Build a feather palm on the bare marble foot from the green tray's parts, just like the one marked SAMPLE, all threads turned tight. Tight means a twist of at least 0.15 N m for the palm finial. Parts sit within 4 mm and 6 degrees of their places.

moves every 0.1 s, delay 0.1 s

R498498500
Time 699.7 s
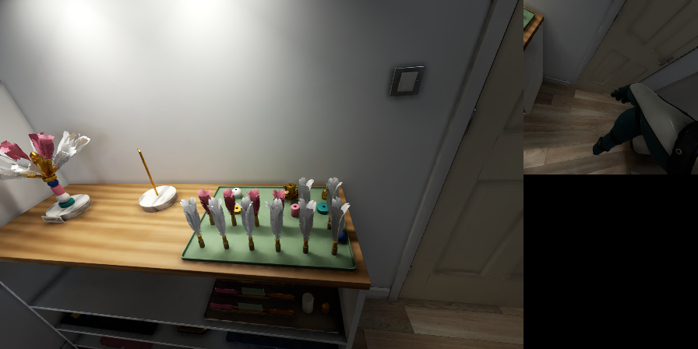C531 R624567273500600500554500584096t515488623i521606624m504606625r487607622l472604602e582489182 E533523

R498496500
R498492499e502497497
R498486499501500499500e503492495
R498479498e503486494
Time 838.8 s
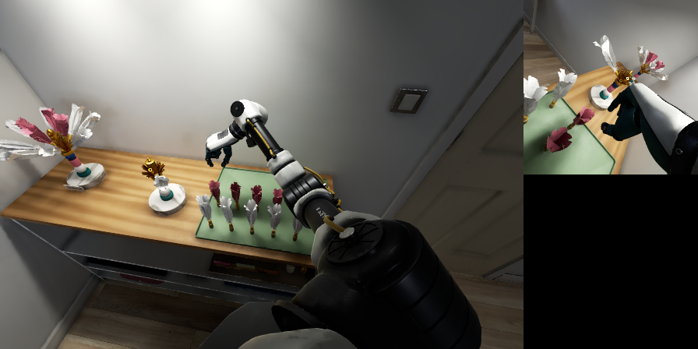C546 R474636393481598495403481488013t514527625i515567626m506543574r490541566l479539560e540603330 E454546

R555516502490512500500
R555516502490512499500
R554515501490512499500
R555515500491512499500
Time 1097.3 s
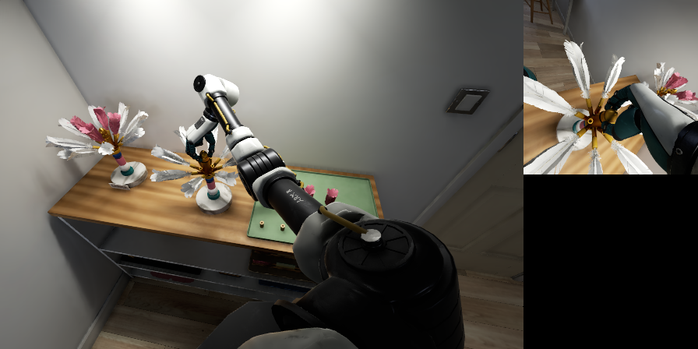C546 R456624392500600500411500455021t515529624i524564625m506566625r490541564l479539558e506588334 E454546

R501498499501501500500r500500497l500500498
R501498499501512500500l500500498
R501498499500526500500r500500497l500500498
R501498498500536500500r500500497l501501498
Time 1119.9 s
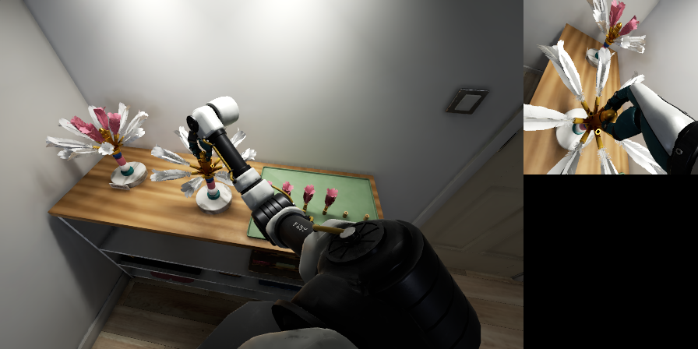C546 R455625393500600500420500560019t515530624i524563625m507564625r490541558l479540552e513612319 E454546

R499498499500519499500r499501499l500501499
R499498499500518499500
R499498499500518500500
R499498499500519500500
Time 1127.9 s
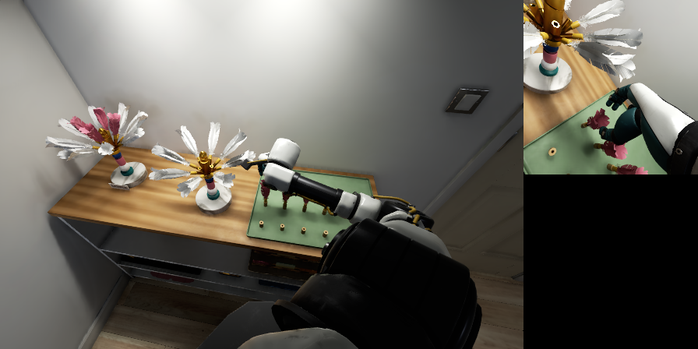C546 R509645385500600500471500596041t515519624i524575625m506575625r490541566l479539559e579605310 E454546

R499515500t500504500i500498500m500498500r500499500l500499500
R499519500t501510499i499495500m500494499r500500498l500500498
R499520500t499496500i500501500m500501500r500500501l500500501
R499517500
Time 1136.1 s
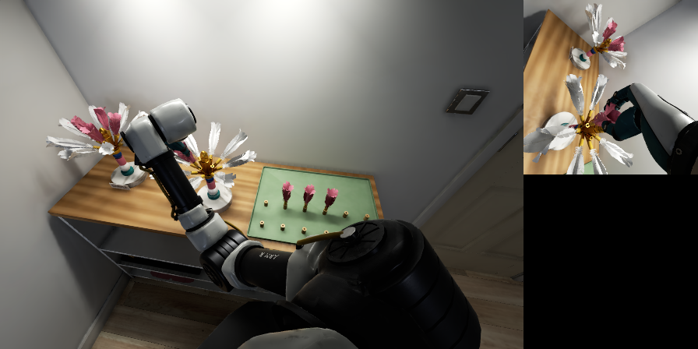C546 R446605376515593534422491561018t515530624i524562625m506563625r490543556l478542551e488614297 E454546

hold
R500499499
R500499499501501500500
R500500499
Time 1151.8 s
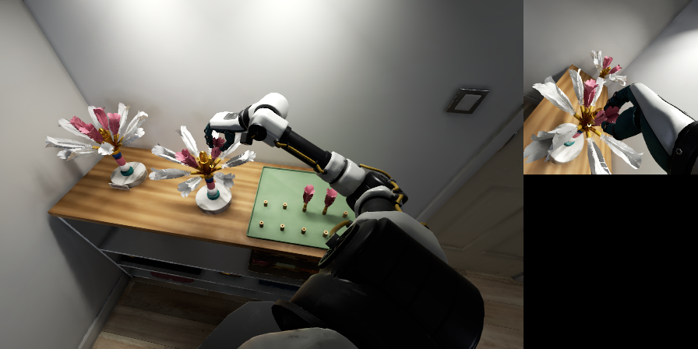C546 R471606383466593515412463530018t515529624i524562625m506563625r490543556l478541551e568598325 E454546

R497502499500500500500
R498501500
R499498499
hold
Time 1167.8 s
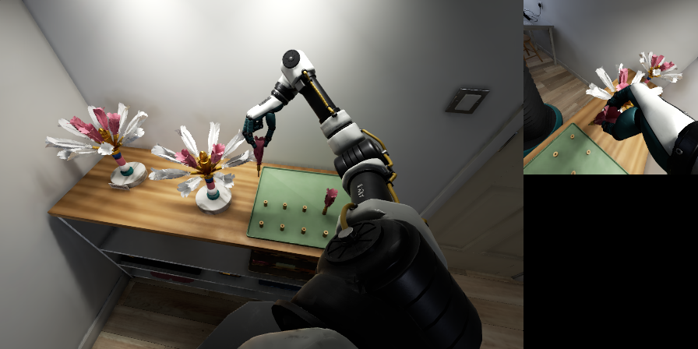C546 R499600384494593464401491493018t515530624i524563626m506563625r490543556l478542551e554584338 E454546

R463482524496519498500
R465491530497519497500
R466501534499519497500
R468511536501519496500
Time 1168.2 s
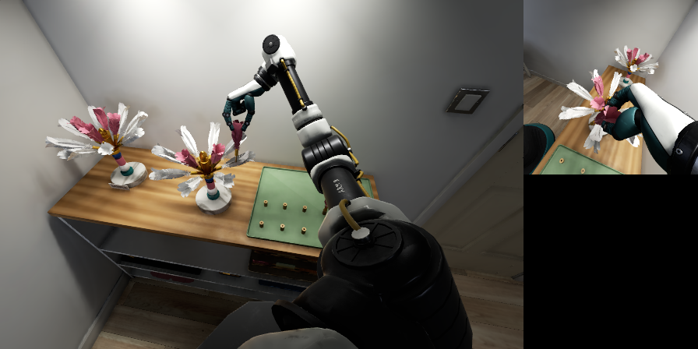C546 R483594396486591460402494521018t515530624i524563626m506563625r490543556l478542551e534582342 E454546

R471518534502517496500
R475522530502515496500
R481521524502513496500
R487516516502509497500
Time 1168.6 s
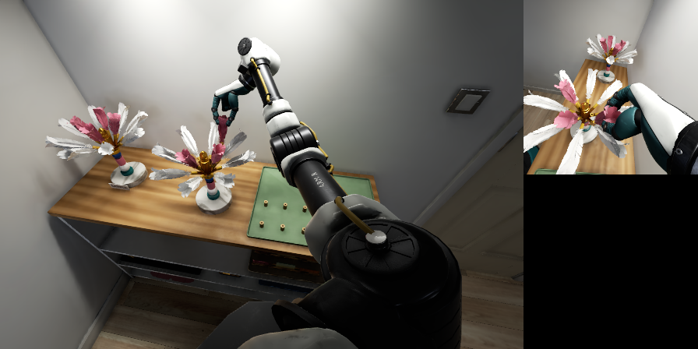C546 R471602410482592464410499543018t515530624i524563626m506563625r490543556l478542551e519576343 E454546

R494510508502505498500
R499504502
hold
R501499498
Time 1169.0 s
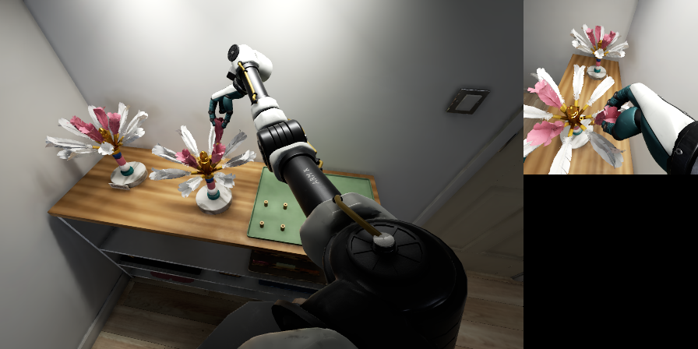C546 R469606414482593467413501549018t515530624i524563626m506563625r490543556l478542551e516574343 E454546

hold
hold
hold
hold
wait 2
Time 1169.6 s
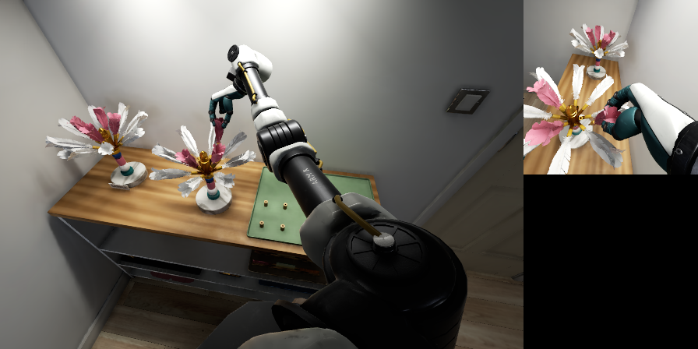C546 R469606414482593467413501549018t515530624i524563626m506563625r490543556l478542551e516574343 E454546

R501498496
hold
hold
hold
R498497495500501501500t501512497i499491497
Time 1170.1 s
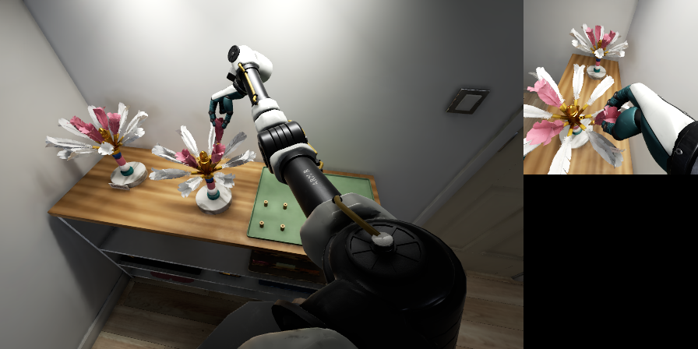C546 R469606413482593467413501549018t515530624i524563626m506563625r490543556l478542551e516575342 E454546

R495496491
R492495487499501502500
R491495485499500503500
R493496488
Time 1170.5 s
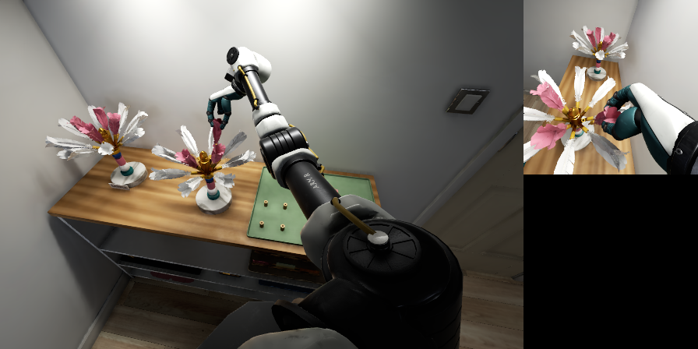C546 R466605410480592467413499550018t515530624i524562625m506563625r490543556l478542551e518581341 E454546

R496498492
hold
hold
R500498498
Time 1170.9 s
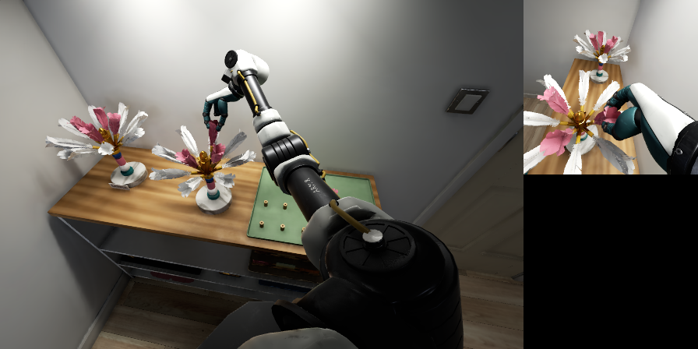C546 R465605408479592466413498550018t515530624i524562625m506563625r490543556l478542551e519583340 E454546

R500498498500501500500
hold
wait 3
R499498498t503513496
R499499498
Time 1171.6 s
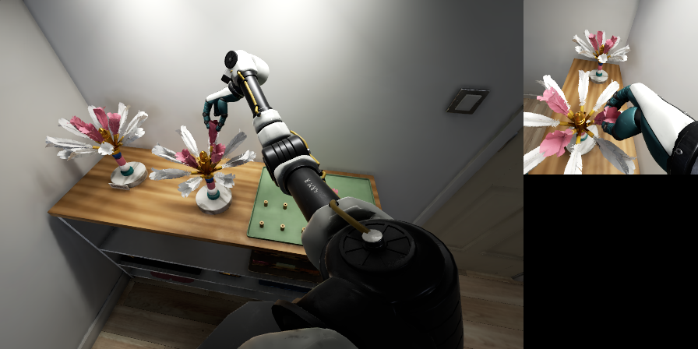C546 R465605408478592466414498550018t515530624i524562625m506563625r490543556l478542551e519583340 E454546

R498500497
R499501497
R499501497
R499501497
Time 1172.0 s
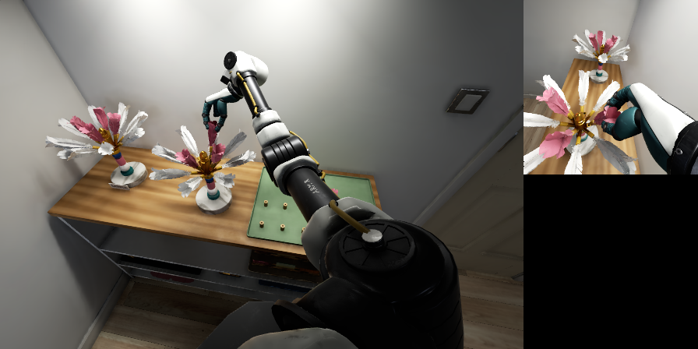C546 R464606408478592466414498550018t516530624i524562625m506563625r490543556l478542551e519584340 E454546

R499502496
hold
R500498498
hold
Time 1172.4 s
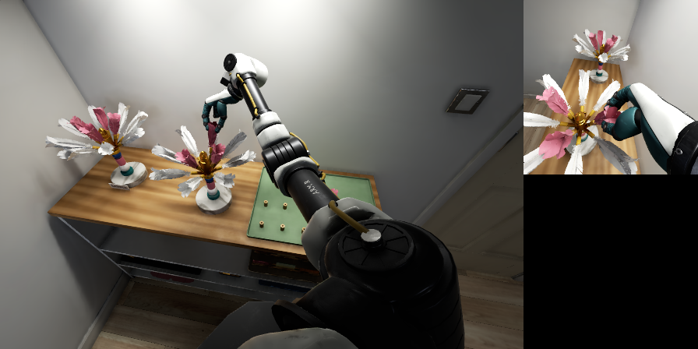C546 R464606408478592466414498550018t516530624i524562625m506563625r490543556l478542551e518584340 E454546

hold
hold
hold
hold
R501497498
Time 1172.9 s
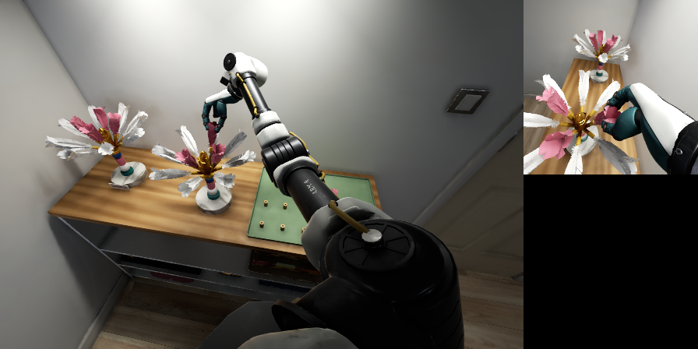C546 R464606408478592466414498550018t516530624i524562625m506563625r490543556l478542551e519584340 E454546

R502496499
R504495502
R506495504
R510497507
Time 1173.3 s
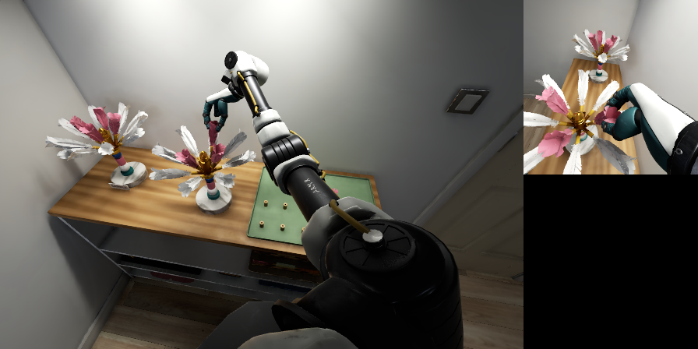C546 R465605409478592466414498550018t516530624i524562625m506563625r490543556l478542551e519582341 E454546

R511499508500500500500
R510501507
R507500504
R504499501
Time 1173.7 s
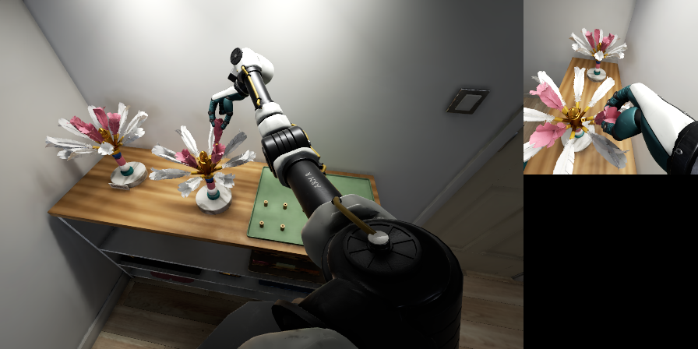C546 R469606413478591466414498550018t516530624i524562625m506563625r490543556l478542551e518577342 E454546

hold
hold
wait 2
Rt501512497m500496499
hold
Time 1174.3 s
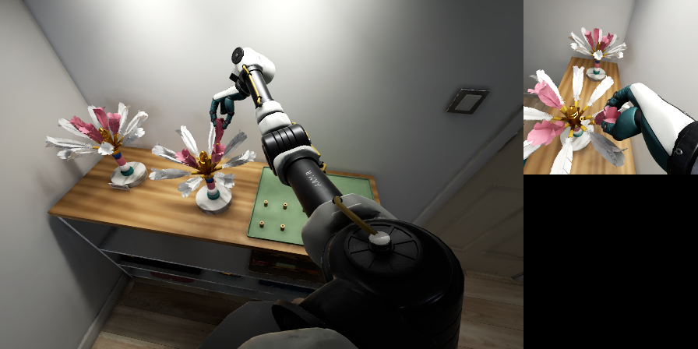C546 R469606413478592466414498550018t516530624i524562625m506563625r490543556l478542551e518577342 E454546

hold
R497497495
R494496491501500499500
R490494487502499499500
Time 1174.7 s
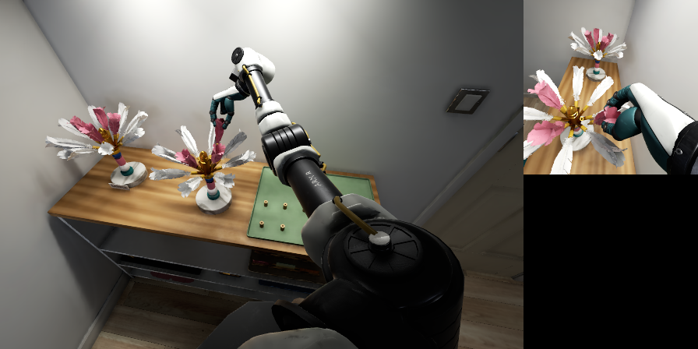C546 R468606412479592466414499550018t515529624i524562625m506563625r490543556l478542551e518579342 E454546

R488493486502499499500
R490495488501500499500
R494498492500500499500
hold
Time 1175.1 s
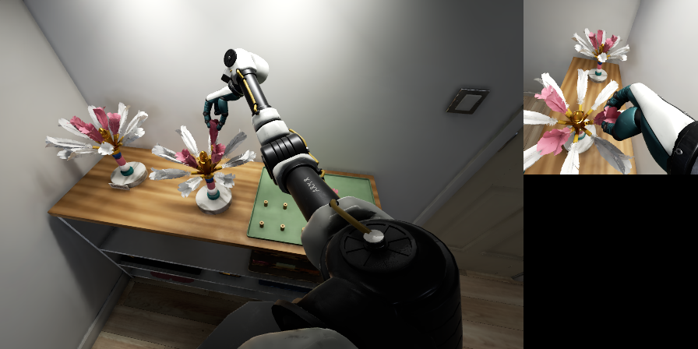C546 R464605408481593468413499550018t515529624i524562625m506563625r490543556l478542551e518583340 E454546

hold
hold
hold
hold
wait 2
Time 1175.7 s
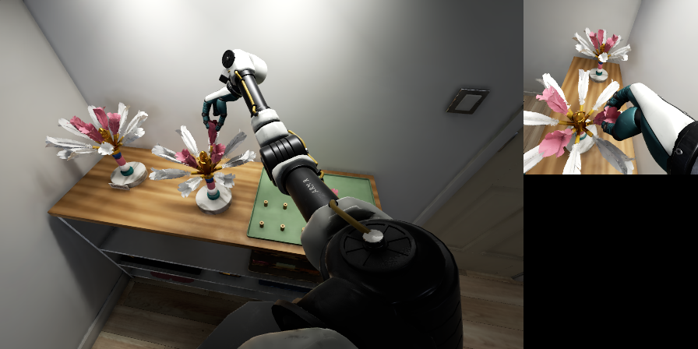C546 R464605408481593468413499550018t515529624i524562625m506563625r490543556l478542551e518583340 E454546

R500498497
R500499497
R499500497501500500500
R499501497
R499501496
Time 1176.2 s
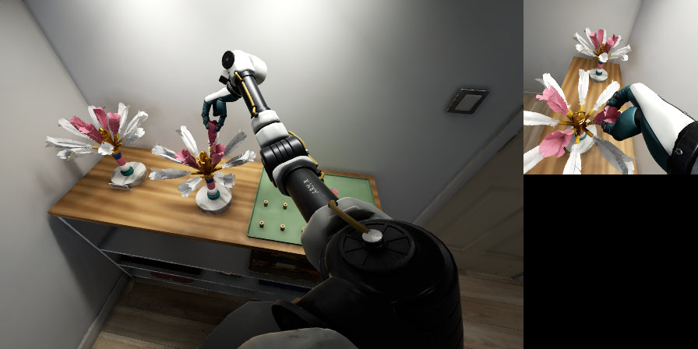C546 R464605408481593468413499550018t515529624i524562625m506563625r490543556l478542551e518584340 E454546

R499501496
R499501497
R500502497
R500498498
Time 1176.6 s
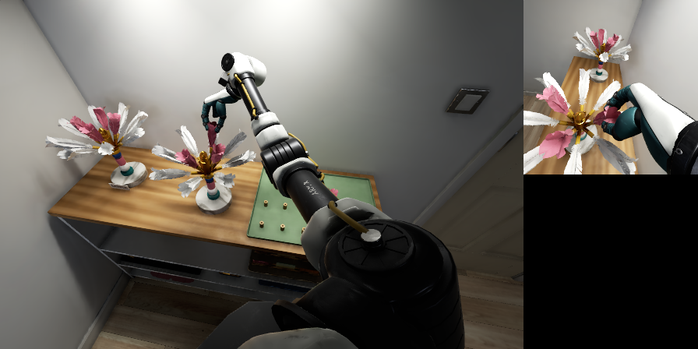C546 R464606408480593469413499550018t515530624i524562625m506563625r490543556l478542551e518585340 E454546

hold
hold
Rt503513497i498491497
hold
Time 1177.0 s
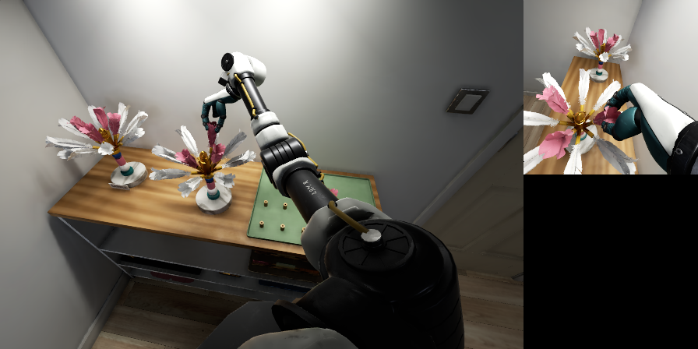C546 R464606408481593468413499550018t515529624i524562625m506563625r490543556l478542551e518584340 E454546

hold
R501497498
R501496499
R498494502
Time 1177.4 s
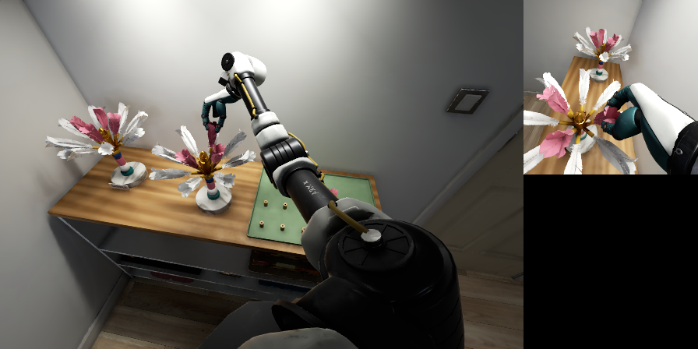C546 R464605408481593468413499550018t516529624i524562625m506563625r490543556l478542551e518584340 E454546

R496494505
R492495508
R491496509500501499500
R491496507
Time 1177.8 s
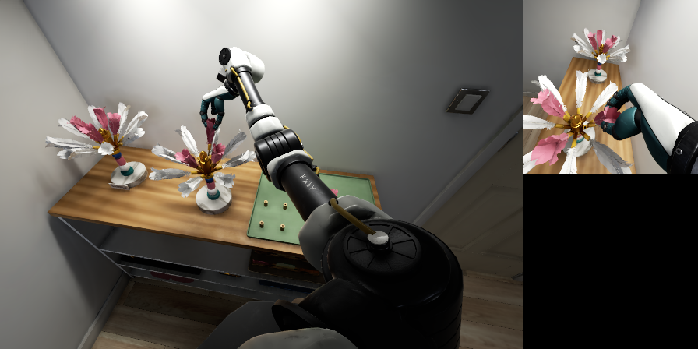C546 R461604412481593468413499550018t516529624i524562625m506563625r490543556l478542551e512577341 E454546

R493497504
hold
hold
hold
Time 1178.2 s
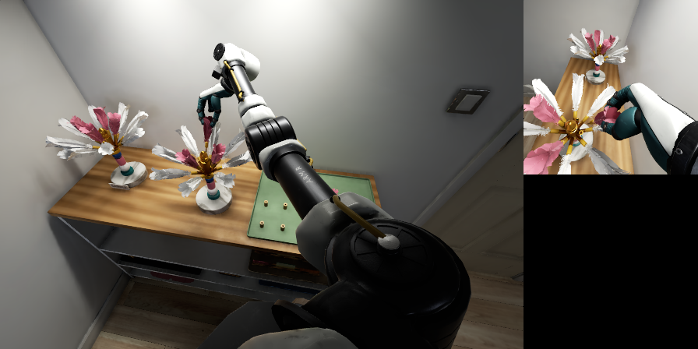C546 R459604413481593468413500550018t516529624i524562625m506563625r490543556l478542551e510572342 E454546

hold
hold
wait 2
R503498495500499500500
R506497492
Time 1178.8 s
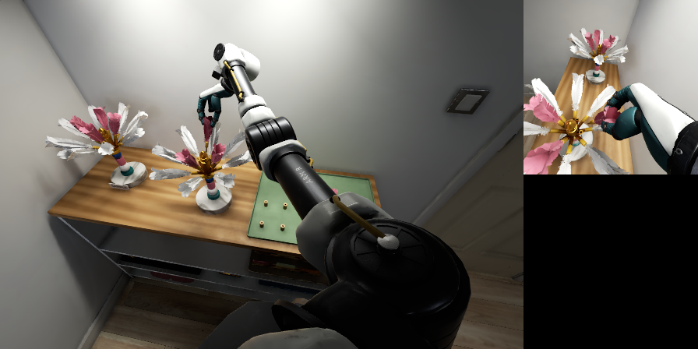C546 R460604413481593468413500550018t516529624i524562625m506563625r490543556l478542551e510572342 E454546

R510498488
R511498486
R510499488500499499500t501513496
R505499492
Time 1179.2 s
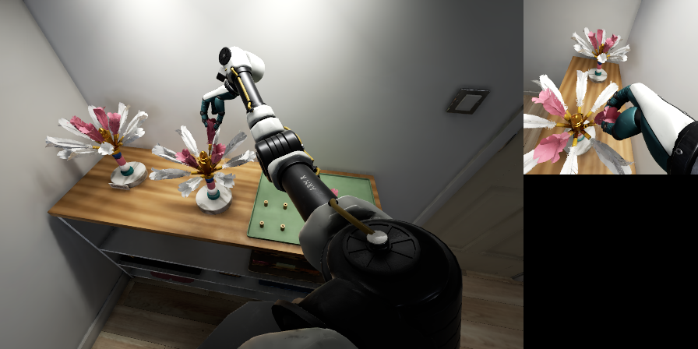C546 R464604409482593468413500549018t516529624i524562625m506563625r490543556l478542551e516581340 E454546

hold
hold
R500498498
hold
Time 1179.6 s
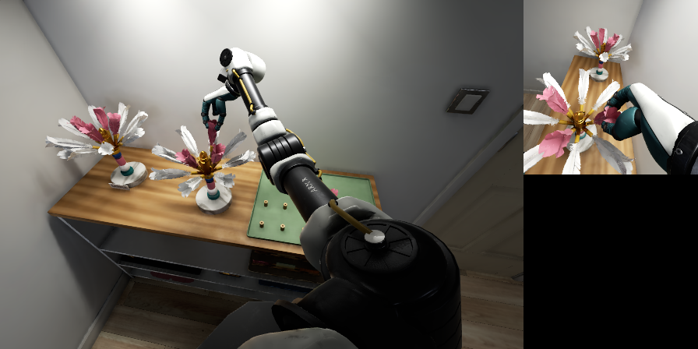C546 R464604408482593468413500549018t515530624i524562625m506563625r490543556l478542551e516582340 E454546

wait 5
R500499497
R500500496500501500500
R501501496
R501501497
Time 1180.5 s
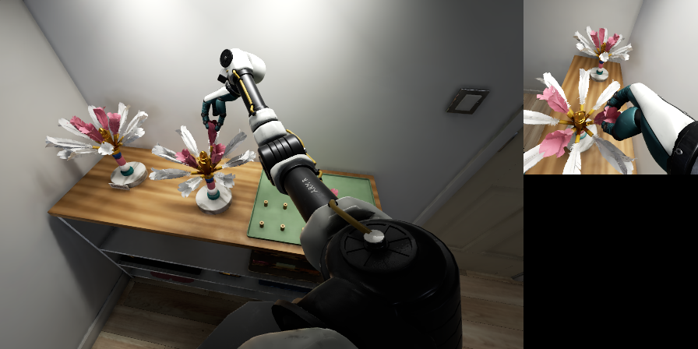C546 R464605408482593468413501549018t515530624i524562625m506563625r490543556l478542551e517583340 E454546

R500501497
R499502497
R499502497
hold
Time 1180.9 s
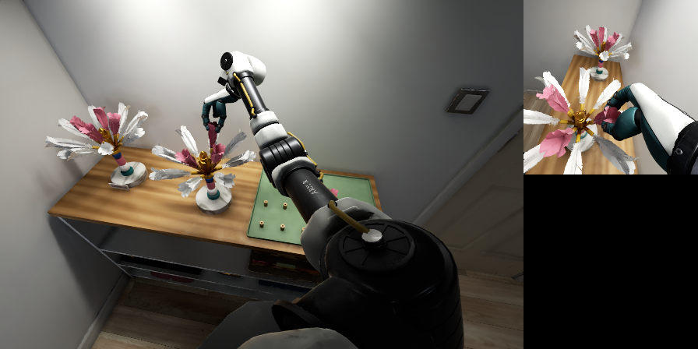C546 R464606408482593468413500550018t515530624i524562625m506563625r490543556l478542551e517584340 E454546

R500498498500500500500
hold
hold
hold
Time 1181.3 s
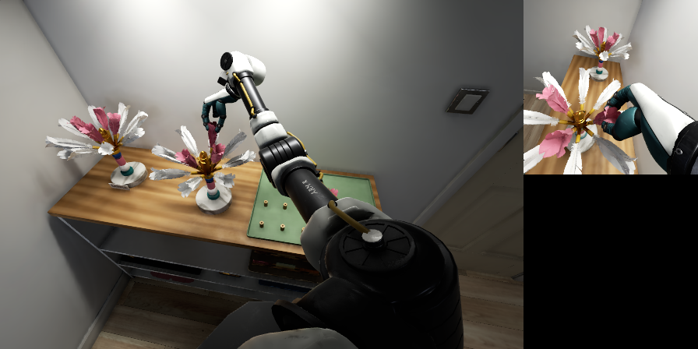C546 R464606408482593468413500550018t515530624i524562625m506563625r490543556l478542551e517584340 E454546

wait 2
R501497498
R501495499
R499493502
R496493505
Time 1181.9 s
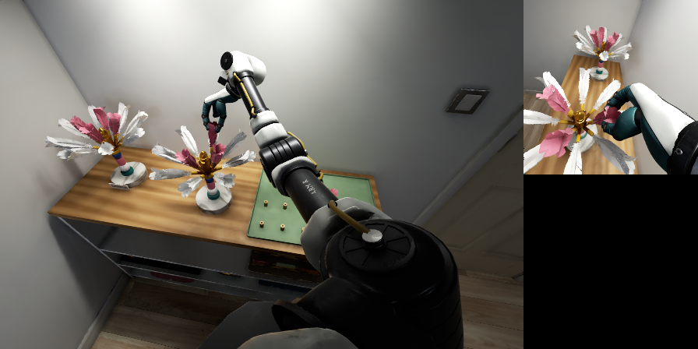C546 R464605408482593468413500550018t515530624i524562625m506563625r490543556l478542551e517582340 E454546

R492494507
R490495508
R491496507501500501500
R493497505
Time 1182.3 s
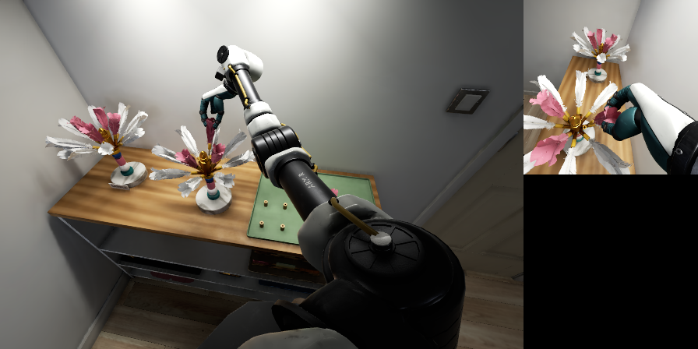C546 R461604412482593468413500550018t515530624i524562625m506563625r490543556l478542551e511574342 E454546

R497499501501500500500
hold
hold
R500497497
